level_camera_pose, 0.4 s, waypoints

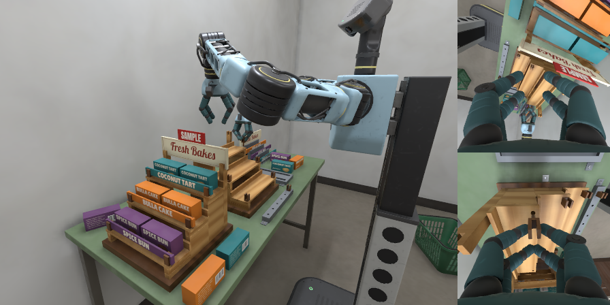R 68 303 1173, -9 97 -24, 84 -5 -54, 11, tips 18 -13 130, 19 15 131, -19 5 127, -19 -5 127. L -36 125 762, 5 97 24, -98 1 18, 30, tips 19 23 131, 19 -23 131, -19 -23 131, -19 23 131. Base. Camera 532, 0 31 95, 100 0 0
R517576543491597476584495446011t500500500i500500500m500500500r500500500 L491531440505597524402501518030t500500500i500500500m500500500r500500500 B500500500

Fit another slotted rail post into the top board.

R517577543490597478585497447000t500519491i500468481m500480488r500520488 L491531440505597524402500518030i500499500
